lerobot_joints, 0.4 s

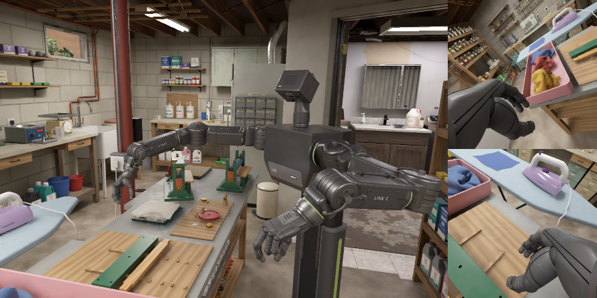R joints 95 41 -111 53 -74 53 -130, 679 -326 202, -9 48 -87, 81 -48 -34, 43, tips 13 12 105, 17 67 105, 3 68 105, -10 69 102, -24 71 91. L joints 63 81 -54 91 99 -55 -13, 544 431 303, 14 -12 -98, -93 32 -17, 23, tips 13 -22 104, 20 -57 106, 6 -57 105, -8 -34 55, -18 -33 50. Torso joints 769. Base. Camera 950 907 667, -50 -84 -20, -86 51 2
{"right_j1.pos": 94.9, "right_j2.pos": 41.4, "right_j3.pos": -111.1, "right_j4.pos": 52.8, "right_j5.pos": -73.9, "right_j6.pos": 52.6, "right_j7.pos": -130.4, "right_grip.pos": 53, "right_thumb_x.pos": 12.8, "right_thumb_y.pos": 12.0, "right_thumb_z.pos": 104.7, "right_index_x.pos": 17.5, "right_index_y.pos": 67.5, "right_index_z.pos": 105.3, "right_middle_x.pos": 3.5, "right_middle_y.pos": 68.0, "right_middle_z.pos": 105.1, "right_ring_x.pos": -10.2, "right_ring_y.pos": 68.7, "right_ring_z.pos": 102.0, "right_little_x.pos": -23.6, "right_little_y.pos": 70.6, "right_little_z.pos": 91.4, "left_j1.pos": 63.2, "left_j2.pos": 80.9, "left_j3.pos": -53.6, "left_j4.pos": 91.3, "left_j5.pos": 99.1, "left_j6.pos": -54.6, "left_j7.pos": -12.5, "left_grip.pos": 28, "left_thumb_x.pos": 12.9, "left_thumb_y.pos": -22.0, "left_thumb_z.pos": 104.3, "left_index_x.pos": 20.5, "left_index_y.pos": -57.3, "left_index_z.pos": 105.6, "left_middle_x.pos": 5.6, "left_middle_y.pos": -57.4, "left_middle_z.pos": 105.0, "left_ring_x.pos": -8.4, "left_ring_y.pos": -34.0, "left_ring_z.pos": 55.4, "left_little_x.pos": -17.8, "left_little_y.pos": -32.8, "left_little_z.pos": 50.4, "t1.pos": 769.3, "forward.pos": 0.0, "left.pos": 0.0, "turn_left.pos": 0.0}

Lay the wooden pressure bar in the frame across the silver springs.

{"right_j1.pos": 94.4, "right_j2.pos": 24.3, "right_j3.pos": -122.1, "right_j4.pos": 54.5, "right_j5.pos": -86.6, "right_j6.pos": 52.0, "right_j7.pos": -103.8, "right_grip.pos": 56, "right_thumb_x.pos": 12.8, "right_thumb_y.pos": 10.5, "right_thumb_z.pos": 104.8, "right_index_x.pos": 17.5, "right_index_y.pos": 68.3, "right_index_z.pos": 105.4, "right_middle_x.pos": 3.4, "right_middle_y.pos": 67.9, "right_middle_z.pos": 105.0, "right_ring_x.pos": -10.3, "right_ring_y.pos": 69.2, "right_ring_z.pos": 101.9, "right_little_x.pos": -23.1, "right_little_y.pos": 71.1, "right_little_z.pos": 91.7, "left_j1.pos": 63.2, "left_j2.pos": 80.9, "left_j3.pos": -53.6, "left_j4.pos": 91.3, "left_j5.pos": 99.3, "left_j6.pos": -54.6, "left_j7.pos": -12.6, "left_grip.pos": 28, "left_thumb_x.pos": 12.6, "left_thumb_y.pos": -22.1, "left_thumb_z.pos": 104.4, "left_index_x.pos": 20.4, "left_index_y.pos": -57.2, "left_index_z.pos": 105.6, "left_middle_x.pos": 5.6, "left_middle_y.pos": -57.0, "left_middle_z.pos": 105.0, "left_ring_x.pos": -8.4, "left_ring_y.pos": -34.0, "left_ring_z.pos": 55.2, "left_little_x.pos": -17.6, "left_little_y.pos": -32.8, "left_little_z.pos": 50.5, "t1.pos": 769.3, "forward.pos": 0.0, "left.pos": 0.0, "turn_left.pos": 0.0}
